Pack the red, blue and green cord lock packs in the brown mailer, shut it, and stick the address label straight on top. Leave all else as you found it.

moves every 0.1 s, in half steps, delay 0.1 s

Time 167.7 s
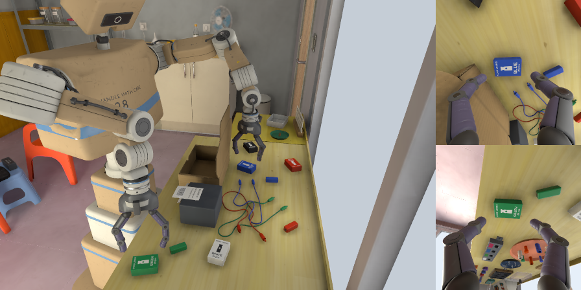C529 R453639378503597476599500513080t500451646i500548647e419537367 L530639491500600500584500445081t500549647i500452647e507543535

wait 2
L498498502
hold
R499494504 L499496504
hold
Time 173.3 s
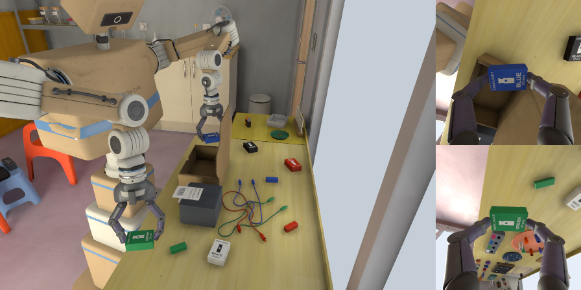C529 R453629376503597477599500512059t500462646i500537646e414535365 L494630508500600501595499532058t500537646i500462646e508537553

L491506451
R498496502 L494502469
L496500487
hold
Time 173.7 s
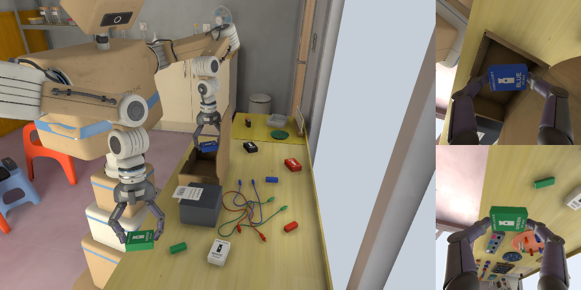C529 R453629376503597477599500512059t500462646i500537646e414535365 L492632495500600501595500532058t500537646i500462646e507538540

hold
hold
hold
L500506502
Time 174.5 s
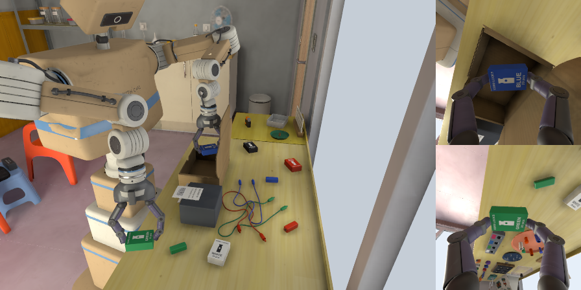C529 R453629376503597477599500512059t500462646i500537646e414535365 L492636495500600500595500532058t500537646i500462646e508541539

L500548502
L500542502
L498538502500500498500
L498528502
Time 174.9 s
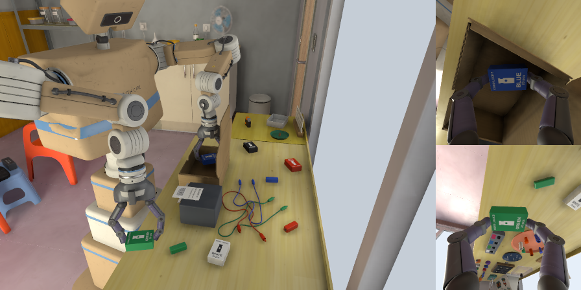C529 R453629376503597477599500512059t500462646i500537646e414535365 L492646495500600500595500532058t500537646i500462646e509549538

L498518502
L498510502
hold
hold
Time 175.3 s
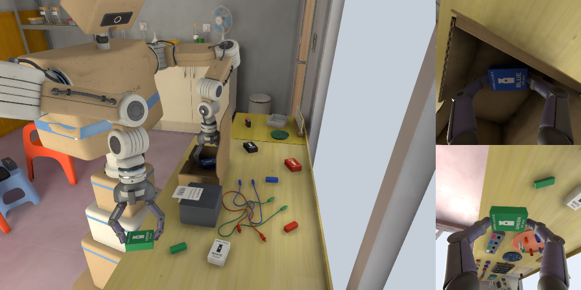C529 R453629376503597477599500512059t500462646i500537646e414535365 L492651495500600500595500532058t500537646i500462646e509553537

hold
Lt500495499i500508499
Lt500501500i500501500
Lt500502500i500498500
Lt500504500i500496500
Lt500508500i500491500
Lt500508500
Lt500505500i500496500
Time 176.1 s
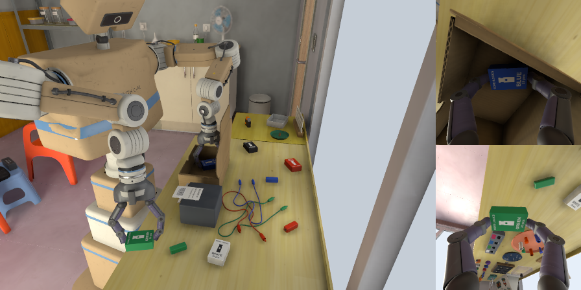C529 R453629376503597477599500512059t500462646i500537646e414535365 L492651495500600500595500532069t500543646i500458647e509553537

Lt500501500
L498492502
L496482503
L496466503498500500500e499470508
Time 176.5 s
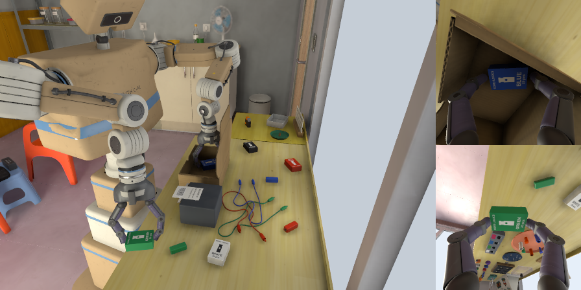C529 R453629376503597477599500512059t500462646i500537646e414535365 L492651495500600500595500532077t500547646i500453647e509553537

L496448503
L497434507496500499500
L498426513496500499500
L503428530494502499500
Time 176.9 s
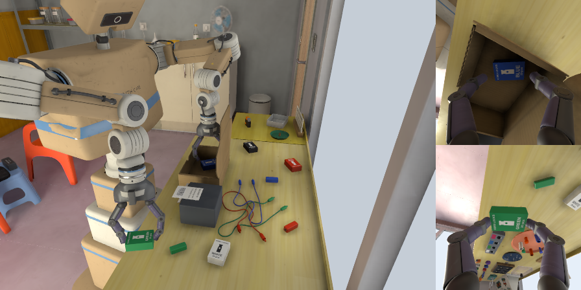C529 R453629376503597477599500512059t500462646i500537646e414535365 L492641495501600498595500532077t500547646i500453647e509545540

L512436553493502497500
L522450575491500497500
L529464590491500497500
L540480596489500498500e477506640
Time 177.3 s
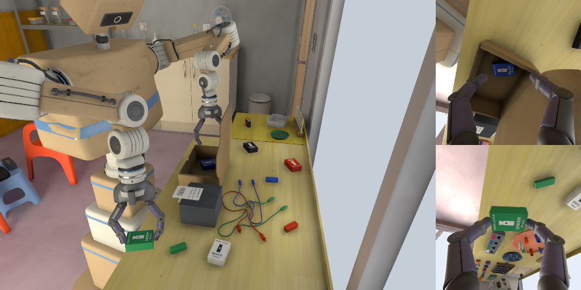C529 R453629376503597477599500512059t500462646i500537646e414535365 L494628505503600492595500532077t500547646i500453647e508537557

L554492594485502495500e462522651
L565504580481502493500
L574514560476502492500
L568522541478500492500
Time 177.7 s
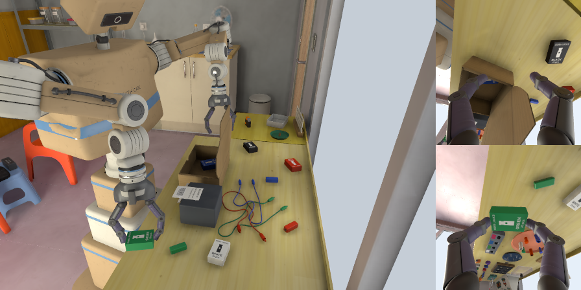C529 R453629376503597477599500512059t500462646i500537646e414535365 L505626523505598481595501531077t500547646i500453647e501541587

L555520521484500493500
L538514509489500494500
L527510503491502496500
L531512501489500496500
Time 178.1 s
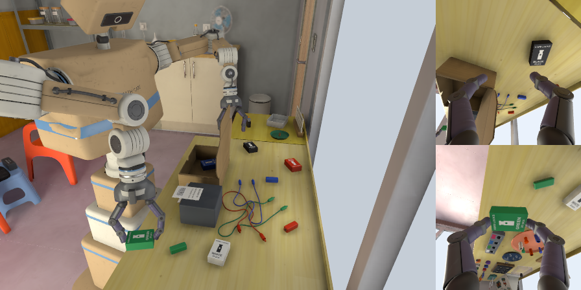C529 R453629376503597477599500512059t500462646i500537646e414535365 L518631528509595469595501530077t500547646i500453647e494550599

L544516498487500494500
L564520493482502493500
L584524483480502491500
L594522471481500493500e530512464
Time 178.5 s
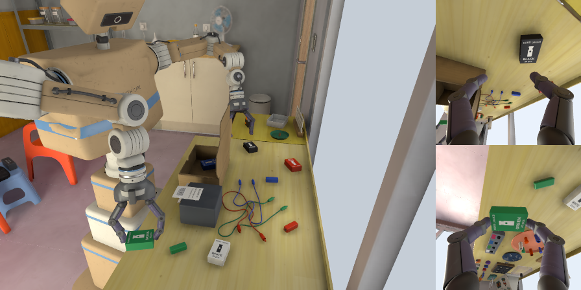C529 R453629376503597477599500512059t500462646i500537646e414535365 L527635527511591460596501529077t500547646i500453647e494553601

L598516458482500493500
L594508448487500494500
L591502441491500496500
L588500435493500495500
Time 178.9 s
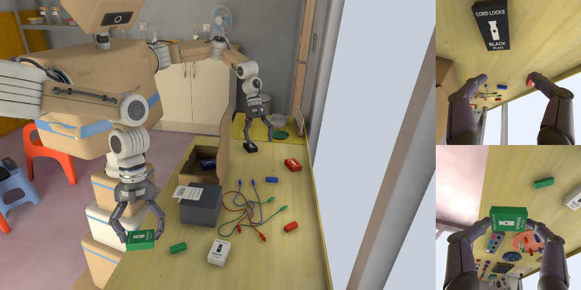C529 R453629376503597477599500512059t500462646i500537646e414535365 L548639519514585449596501528077t500547646i500453647e501556591

L587498431493500495500
L580498437493500497500
L569498445
L551498458497498496500
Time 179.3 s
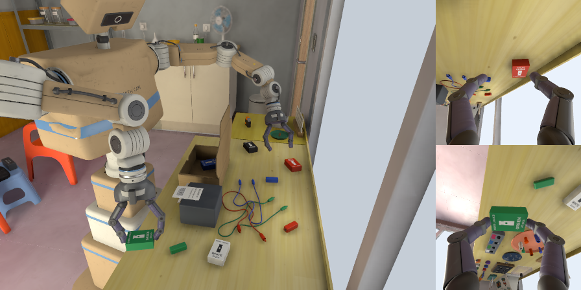C529 R453629376503597477599500512059t500462646i500537646e414535365 L567640507515582445596501527077t500547646i500453647e509560571

L533496472497498496500
L516494485
L503496493
hold
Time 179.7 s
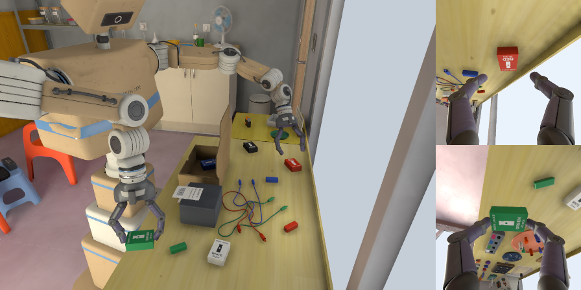C529 R453629376503597477599500512059t500462646i500537646e414534365 L575640500516581444596500528077t500547646i500453647e511563558

hold
hold
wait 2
L494494499
hold
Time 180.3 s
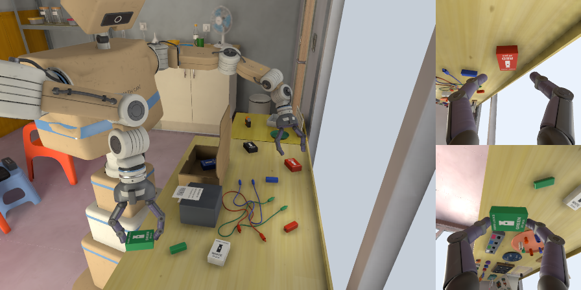C529 R453629376503597477599500512059t500462646i500537646e414535365 L575640500516581444596500528077t500547646i500453647e511563558

hold
hold
L496504501t500495500i500505500
L497514496
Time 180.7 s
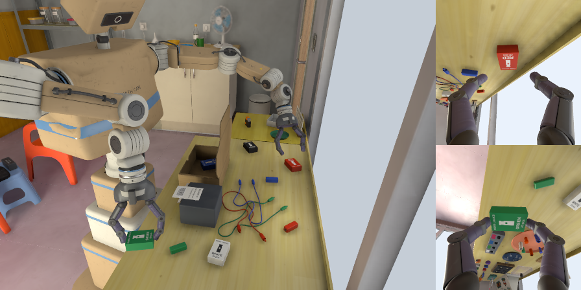C529 R453629376503597477599500512059t500462646i500537646e414535365 L575639499516581444596500528077t500547646i500453647e511563558

L499530492i500505500
L500538488t500495500i500505500
L498542488i500505500
L498536490i500505500
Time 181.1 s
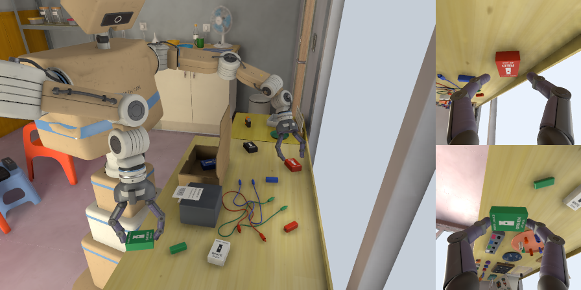C529 R453629376503597477599500512059t500462646i500537646e414535365 L576647498516581444596500528064t500541646i500460647e511567554

L499528492t500500501i500501500
L499518494t500495499i500506499
Lt500499500i500500499
L494500501i500499500
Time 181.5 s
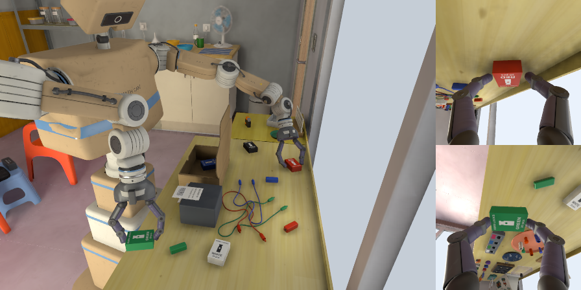C529 R453629376503597477599500512059t500462646i500537646e414534365 L576652496516581444596500528056t500537646i500465646e509574547

hold
hold
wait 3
L492494501
hold
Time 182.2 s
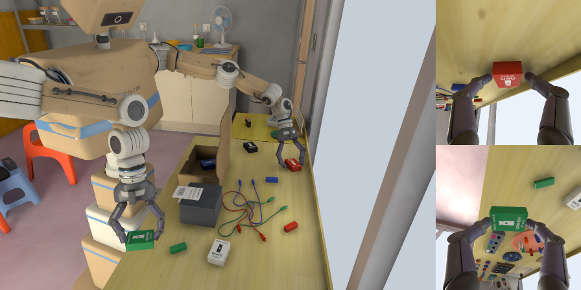C529 R453629376503597477599500512059t500462646i500537646e414535365 L576653496516581444596500528059t500538646i500463646e509575546

hold
hold
Lt500488500i500512500
hold
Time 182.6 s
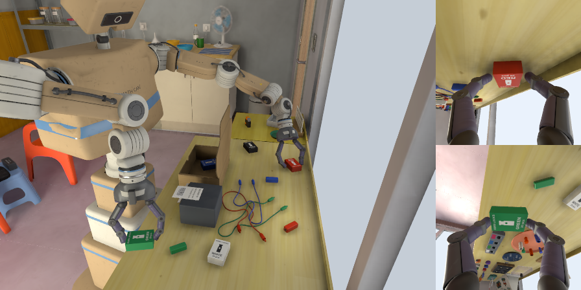C529 R453629376503597477599500512059t500462646i500537646e414535365 L576653496516581444596500528058t500537646i500463646e509574547

L494494501t500488500i500512500
Lt500487500i500512500
Lt500497499i500505499
Lt500495497i500512496
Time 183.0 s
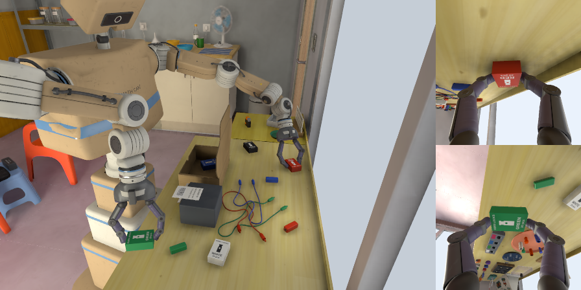C529 R453629376503597477599500512059t500462646i500537646e414534365 L576652496516581444596500528038t500526647i500471648e509574547

L494486501500502500500t500492496i500517494
L494476501i500515495
L494460501t500488497i500515496
L492452503
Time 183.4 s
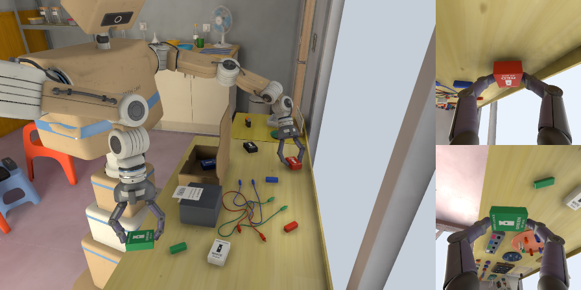C529 R453629376503597477599500512059t500462646i500537646e414534365 L576650496516581444596500527037t500527646i500474646e510573547

L494458503
L494468503
L494468501
L494462501
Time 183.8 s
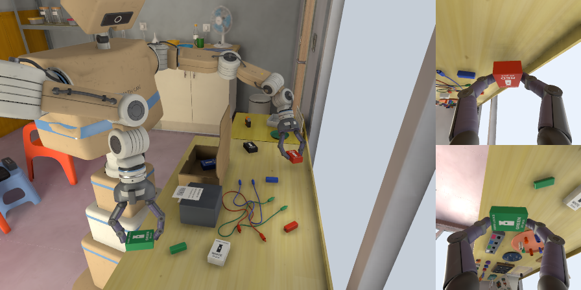C529 R453629376503597477599500512059t500462646i500537646e414534365 L576642496516581444596500527037t500527646i500473646e511566552

L496464501
L496470501
L494466501
L494456503
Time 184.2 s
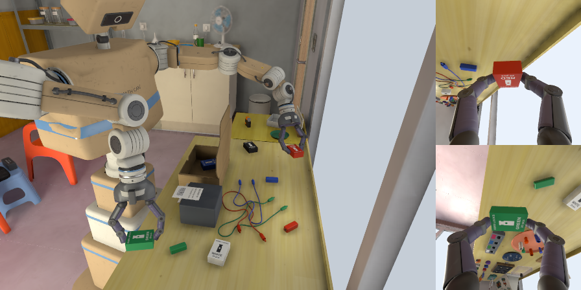C529 R453629376503597477599500512059t500462646i500537646e414535365 L576636496516581444596500527037t500527646i500473646e511562554

L496458503
L496468501
L494482501
hold
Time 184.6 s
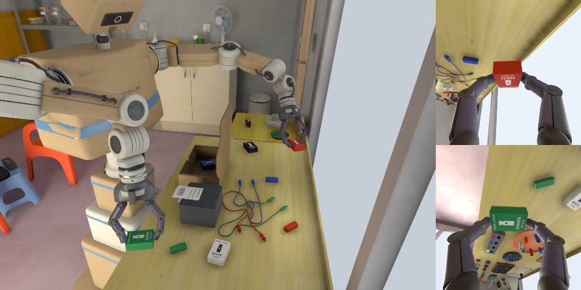C529 R453629376503597477599500512059t500462646i500537646e414534365 L576629496516581444596500527037t500527646i500473646e511557556

hold
L496498501
hold
B499500501
B491500510
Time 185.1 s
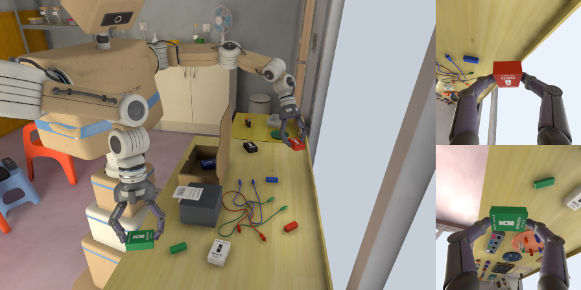C529 R453629376503597477599500512059t500462646i500537646e414535365 L576629496516581444596500527037t500527646i500473646e511557556

B477501525
B461501542
B450501554
B444500560
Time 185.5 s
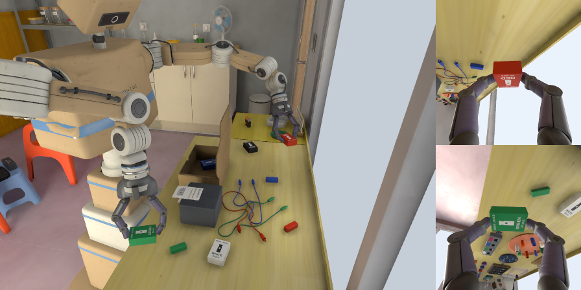C529 R453629383504597477598500519059t500462646i500537646e414534370 L568629510519581445594500533037t500527646i500473646e499556567

B446500558
B454501550
B466501538
B483501519
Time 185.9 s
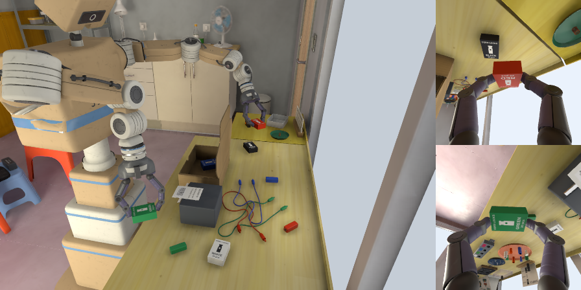C529 R449629401508597478594500535059t500462646i500537646e414535382 L542628546528581448588500548037t500527646i500473646e466557589

hold
hold
hold
hold
